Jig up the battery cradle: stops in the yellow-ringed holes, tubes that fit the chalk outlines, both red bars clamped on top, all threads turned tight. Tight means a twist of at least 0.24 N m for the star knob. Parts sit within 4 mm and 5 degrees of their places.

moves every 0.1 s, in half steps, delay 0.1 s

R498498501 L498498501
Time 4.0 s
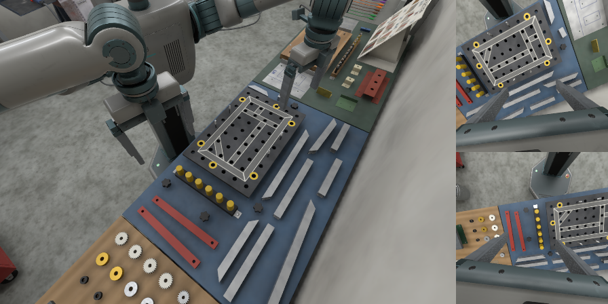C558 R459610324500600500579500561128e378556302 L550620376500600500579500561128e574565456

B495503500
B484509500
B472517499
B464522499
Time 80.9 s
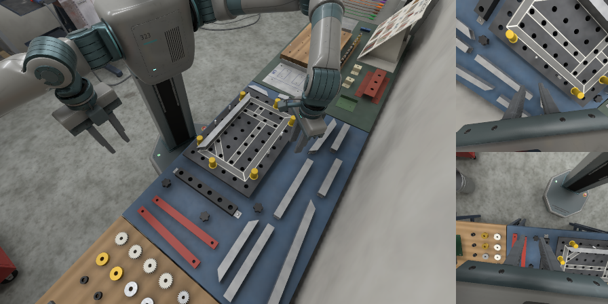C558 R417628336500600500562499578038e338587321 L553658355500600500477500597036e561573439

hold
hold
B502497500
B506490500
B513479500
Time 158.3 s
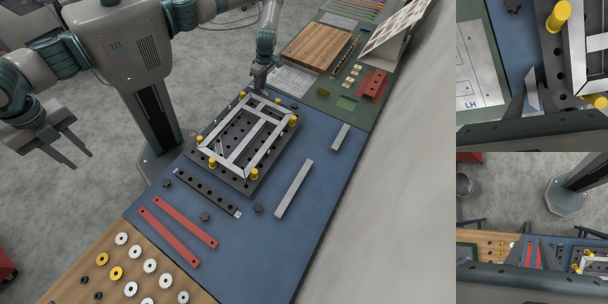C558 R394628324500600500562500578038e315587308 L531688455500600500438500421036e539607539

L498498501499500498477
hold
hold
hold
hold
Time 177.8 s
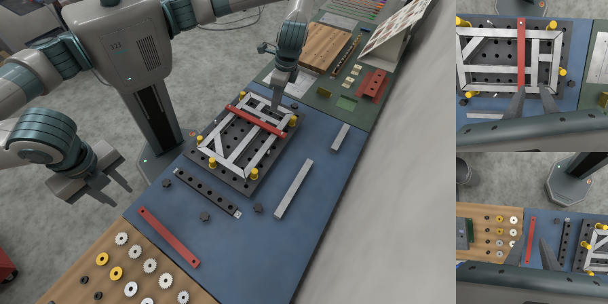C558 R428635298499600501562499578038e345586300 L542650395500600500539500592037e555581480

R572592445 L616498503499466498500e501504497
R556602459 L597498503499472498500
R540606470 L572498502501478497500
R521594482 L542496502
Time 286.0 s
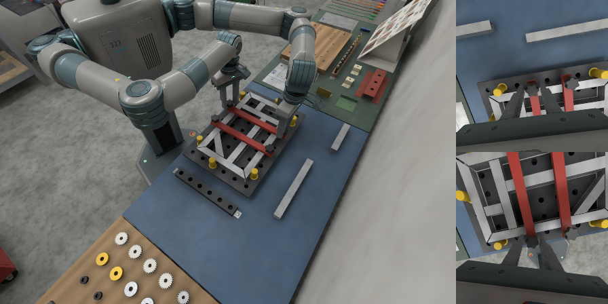C558 R496667414500600500423500436042e444596346 L547667378500600500449500414042e556609462

R496500500499362498500 L496498500499360498500e499504498
R496500500499362498500 L496498500499362498500
R496498502499362498500 L496498502499362498500
R498498501500362500500 L496498502500362500500e500500500
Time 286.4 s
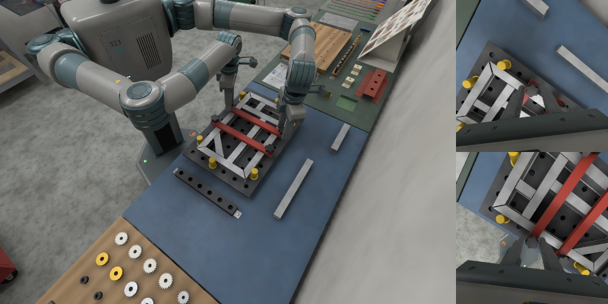C558 R496667413500600500493500400042e444597346 L547667378500600500527500404042e556609462

R498498501500360500500 L498496501500362500500
R498498501500360500500 L498496501500360500500
R498498501500362500500 L497496499500360500500
R496498502500362500500 L496498500500362500500
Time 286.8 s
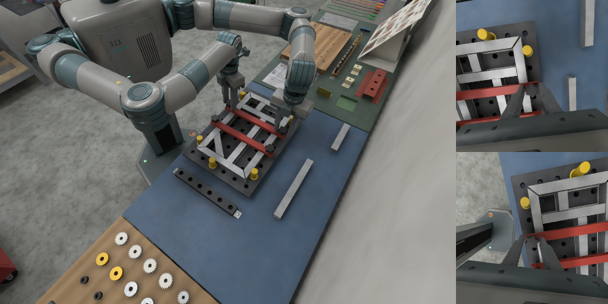C558 R496667414500600500567500426042e444598346 L547667378500600500588500452042e556609462

R496498500500362500500 L497498499500362500500e500500494
R496498500499362498500 L496498502500362500500
R497498499499362498500 L498498501500362500500
R498496501500362500500 L498496501500362500500
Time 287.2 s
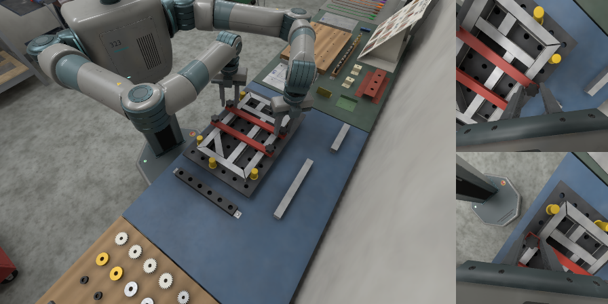C558 R496667414500600500600500497042e444599346 L547668378500600500595500530042e556610461

R498498501498360501500 L498498501500362500500
R496498502498360501500 L496498502500360500500
R496500502500362500500 L496498502500360500500e499504498
R496498502500362500500 L496498502500362500500
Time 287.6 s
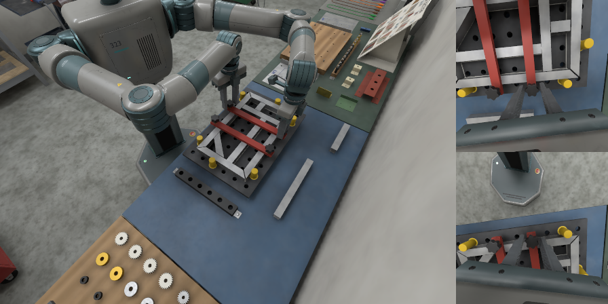C558 R496667413500600500571500570042e444600346 L547667378500600500544500590042e556611461

R497498499500362500500 L496498500500362500500
R497498499500362500500 L498498501500362500500e499504498
R497498499500362500500 L497498499500362500500
R498498501500382500500 L498496501499382498500
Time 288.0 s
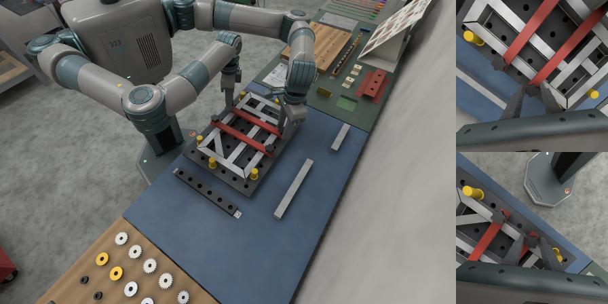C558 R496667413500600500499500600042e444600346 L547668378500600500466500594042e556611461

R498498501499424498500 L496498500499424498500
R496498502499464498500
L498498501500488500500
L498496501
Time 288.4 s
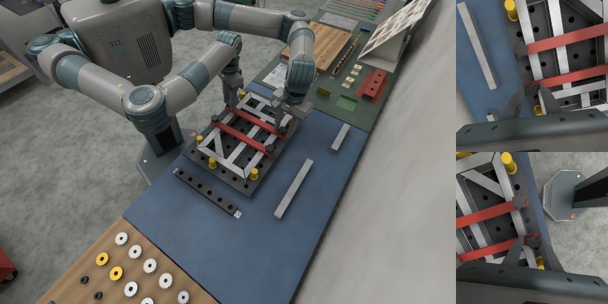C558 R496667414500600500449500586042e444601346 L547667378500600500423500564042e556612461

hold
R498498501500500500476 L498496501500500500476
hold
hold
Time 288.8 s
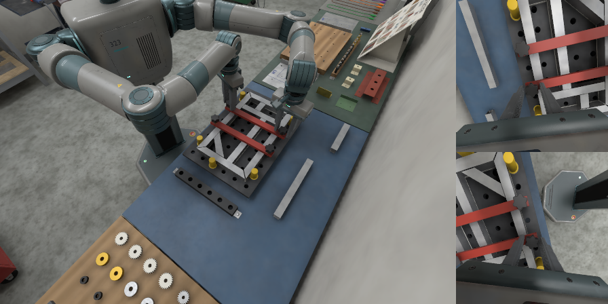C558 R496667414500600500448500585031e444600346 L547667378500600500422500563042e556612461

hold
hold
hold
R498498501500520500500 L496498500500520500500
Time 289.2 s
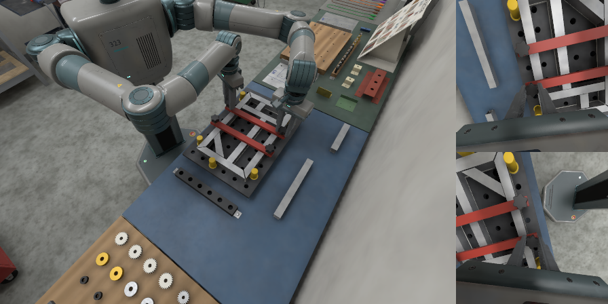C558 R496667413500600500448500585030e444600346 L547667378500600500422500563030e556612461

R498498501500562500500 L496498500500562500500
R498498501500602500500 L496498500500602500500e500492496
R498498501500626500500 L496498500500626500500
R498498501500636500500 L496498502500636500500
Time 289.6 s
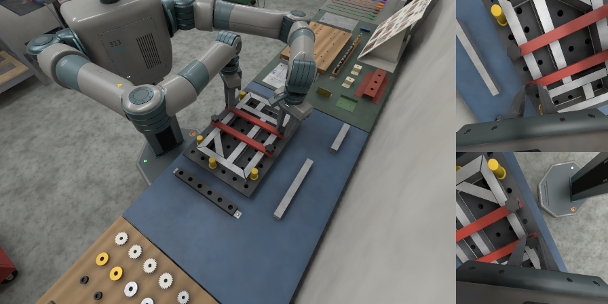C558 R496667414500600500474500596030e444600346 L547667378500600500443500582030e556612461

R498498501500638500500 L496498502500638500500
R498498501502640499500 L496498502500638500500
R498498501502640499500 L496498502500638500500e500498500
R498498501502640499500e499508498 L496498502500640500500
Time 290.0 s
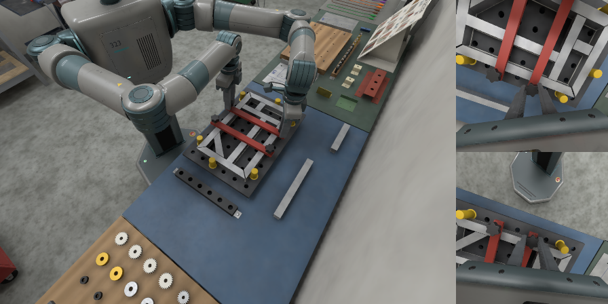C558 R496667414500600500550500587030e445600346 L547667378500600500518500598030e556611461

R498498501502638499500 L496498502500640500500
R498498501502638499500 L496498502500638500500
R498498501502638499500 L496498502500638500500
R497498499502640499500 L496498502500638500500e500498500
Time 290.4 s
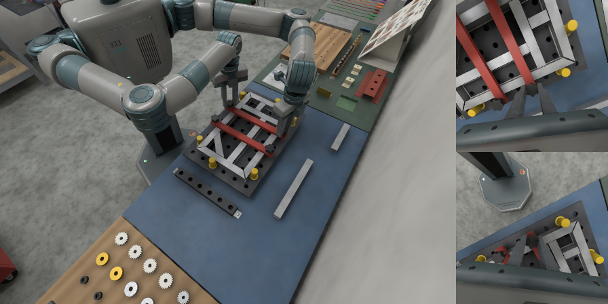C558 R496667414500600500597500524030e445600346 L547667378500600500584500555030e556610461

R497498499501640497500 L496498502500640500500
R497498499499640498500 L496498502500640500500
R497498499499638498500 L496498502500638500500
R497498499499638498500 L496498502500638500500e500498500
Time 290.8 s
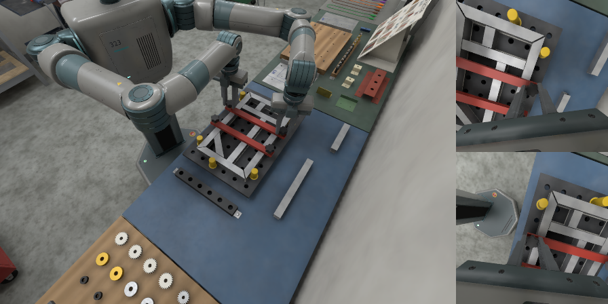C558 R496667414500600500584500446030e445599346 L547667378500600500597500477030e556610461

R498498501499638498500 L496498502500638500500
R498498501499638498500 L498498501500638500500
R498498501499638498500 L498498501500638500500
R498498501499640498500 L498498501500640500500e500496500
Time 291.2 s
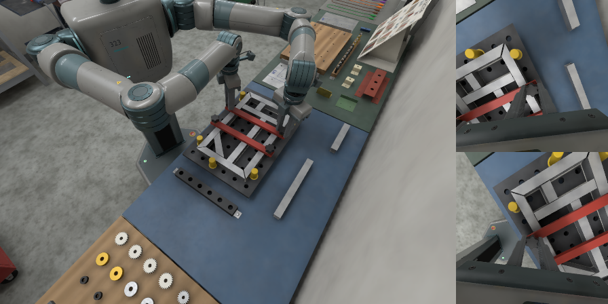C558 R496667414500600500520500402030e444598346 L547667378500600500551500414030e556609462

R498498501499640498500 L498500501500640500500
R496500502499638498500 L498500501500638500500
R496500502500638500500 L498500501500638500500
R498498501500478500500 L498498501500478500500
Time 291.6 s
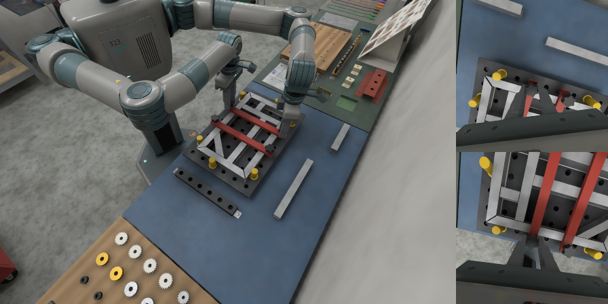C558 R496667414500600500444500417030e444597346 L547667378500600500474500403030e556609462

hold
hold
hold
hold
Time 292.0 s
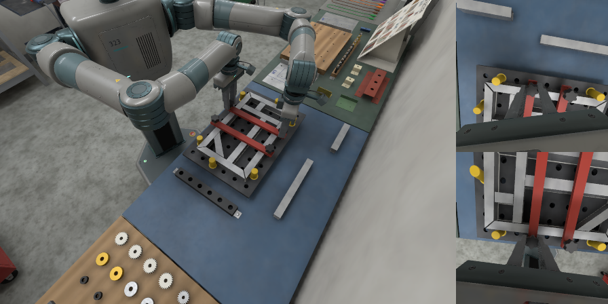C558 R496667414500600500445500416030e444597346 L547667378500600500476500403030e556609462

R498498501500512500500 L498498501500510500500
R498498501500528500500 L498498501500528500500e500494500
R498498501500530500500 L498498501499532498500
hold
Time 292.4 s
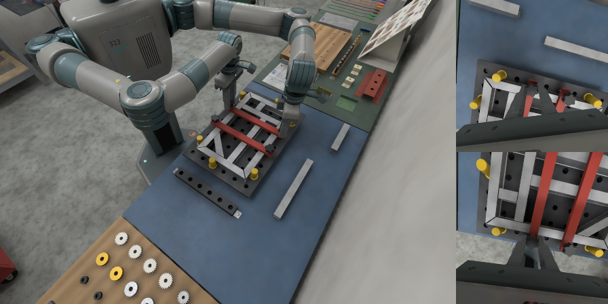C558 R496667414500600500446500416030e444597346 L547667378500600500478500403030e556609462

hold
hold
hold
R498498501500500500500
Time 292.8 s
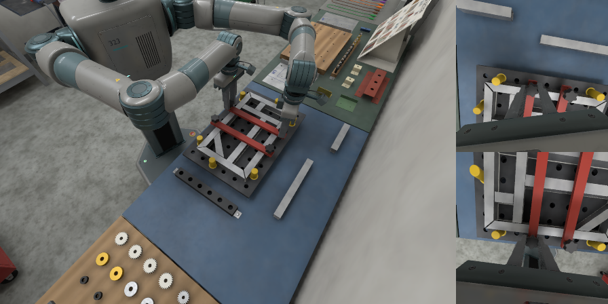C558 R496667413500600500440500420030e445597346 L547667378500600500470500405030e556609462

hold
hold
hold
R498498501500500500514 L498498501500502500514
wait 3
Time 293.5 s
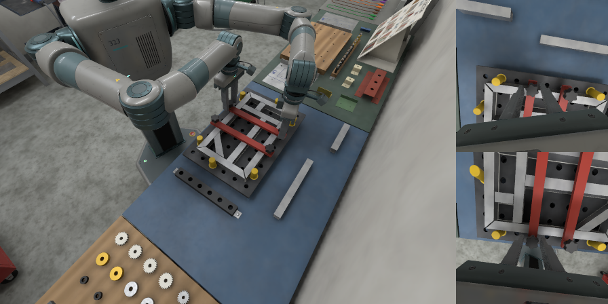C558 R496667414499600500440500420044e445597346 L547668378500600500469500405044e556609462

R496498500
hold
hold
hold
R498476501499504498500 L496476502
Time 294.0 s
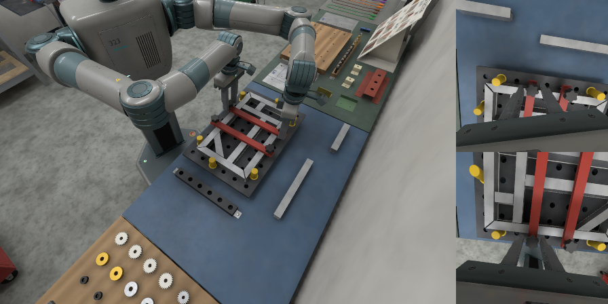C558 R496667414499600500440500420044e445597346 L547668378500600500469500405044e556609462

R497450499500504496500 L496452502502500499500
R495414498 L494418502
R486390493 L491394504
R472380479e476438484 L486378513e498440496
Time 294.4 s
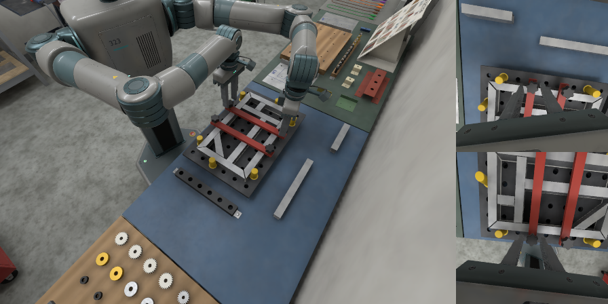C558 R496661413501600500439501421044e444593346 L547661378500600500469500405044e556606461

R454384463e462442466 L479376522e496424510
R433400444e444454445 L468386537e496412526
R417418427 L456398551e497424534
R404442417 L452430557e499450538
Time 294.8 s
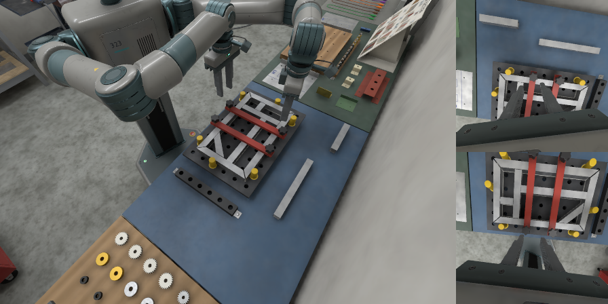C558 R490642408502600500439501421044e438582340 L544642381500600500469500405044e556594462

R397460411 L455458554
R396476409499500503500 L470482537
R396486407
R395494406
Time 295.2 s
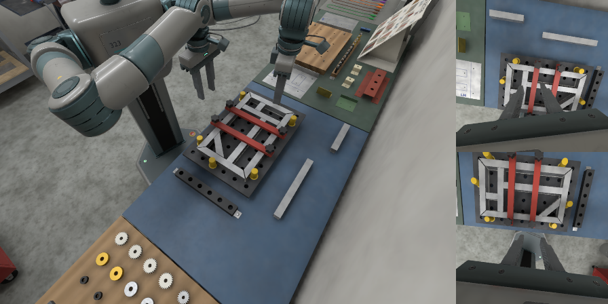C558 R474633394502600500439501421044e423578326 L537633390501600500469500405044e556587469

R392498404
R390500405
R391500407
R393500406 L496498502
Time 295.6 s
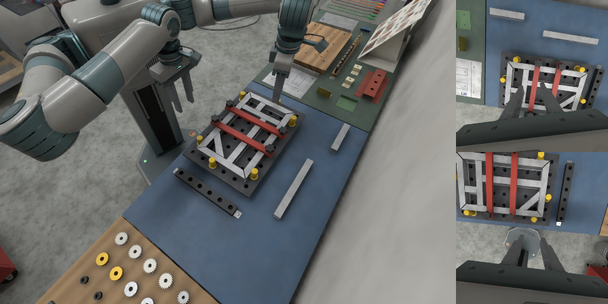C558 R457633377502600500439501421044e403580313 L537632390500600500469500405044e556587469

R393500406e351500450
R393502406e341496459
R393500406e341502468
R396500409
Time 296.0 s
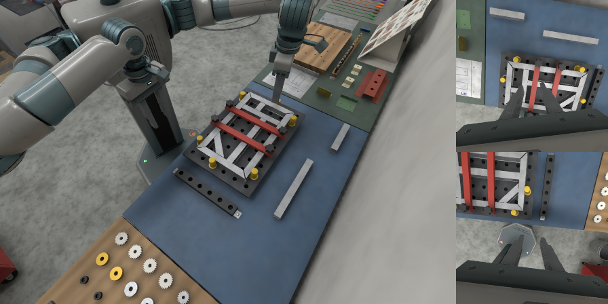C558 R439633362501600500439501421044e379581303 L537633390500600500469500405044e556587470

R401500414
R416502429
R436500447
R461498469
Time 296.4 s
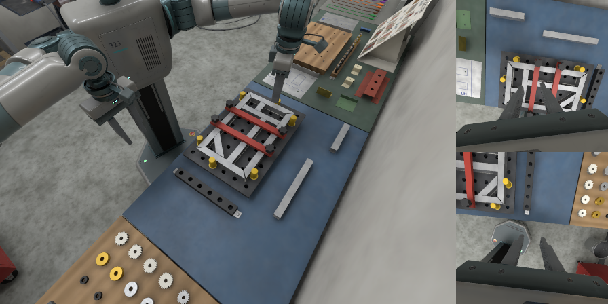C558 R423633347501600500439501421044e354584300 L537632390500600500469500405044e556587470

hold
R494498496
hold
hold
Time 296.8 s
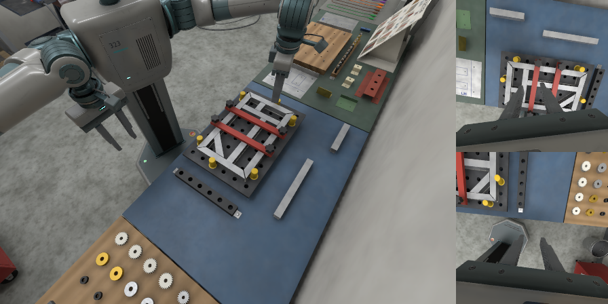C558 R418633343501600500439501421044e347586300 L537632390500600501469501405044e556587470

hold
hold
hold
hold
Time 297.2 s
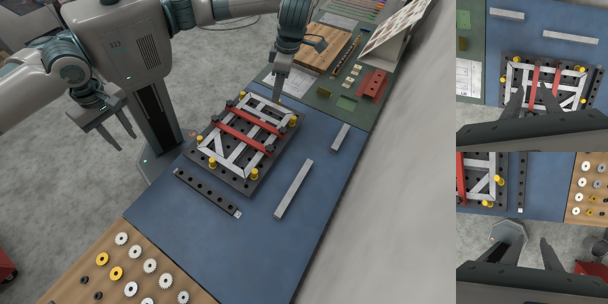C558 R418633342501600500439500421044e347586300 L537632390500600501469501405044e556587470

hold
hold
hold
hold
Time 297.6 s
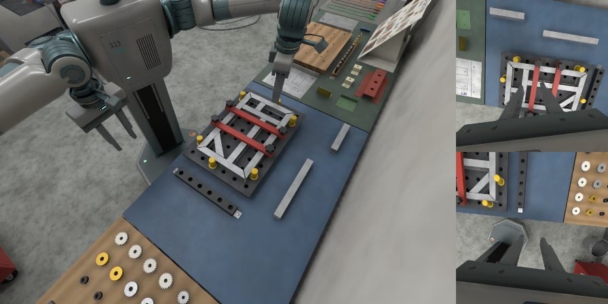C558 R418633343501600500439500421044e347586300 L537632390500600501469501405044e556587470

done
